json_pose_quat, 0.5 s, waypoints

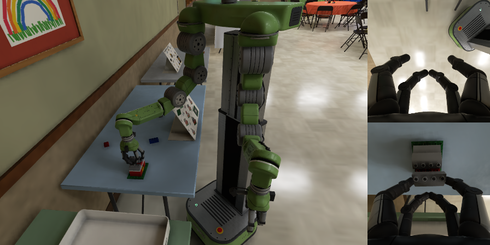R 512 -190 876, 0 -1 -100, -75 66 -1, 57, tips 18 -35 146, 18 38 146, -18 5 147, -18 -5 146. L 334 463 976, 0 0 -100, -72 -69 0, 76, tips 18 46 147, 18 -46 146, -18 -8 147, -18 8 147. Base. Camera 770 716 1680, -47 -70 -54, -81 58 -6
{"right": {"position": [0.512, -0.190, 0.876], "rotation": [0.000, 0.411, -0.912, 0.003], "gripper": 0.057, "thumb": [0.018, -0.035, 0.146], "index": [0.018, 0.038, 0.146], "middle": [-0.018, 0.005, 0.147], "ring": [-0.018, -0.005, 0.146]}, "left": {"position": [0.334, 0.463, 0.976], "rotation": [0.000, 0.920, -0.391, 0.003], "gripper": 0.076, "thumb": [0.018, 0.046, 0.147], "index": [0.018, -0.046, 0.146], "middle": [-0.018, -0.008, 0.147], "ring": [-0.018, 0.008, 0.147]}, "base": [0.000, 0.000, 0.000]}

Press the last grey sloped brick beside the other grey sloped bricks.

{"right": {"position": [0.513, -0.191, 0.876], "gripper": 0.042, "thumb": [0.018, -0.009, 0.138], "index": [0.018, 0.000, 0.134], "middle": [-0.018, -0.030, 0.123], "ring": [-0.018, 0.030, 0.123]}, "left": {"position": [0.335, 0.463, 0.975], "index": [0.018, -0.046, 0.147], "ring": [-0.018, 0.007, 0.147]}}
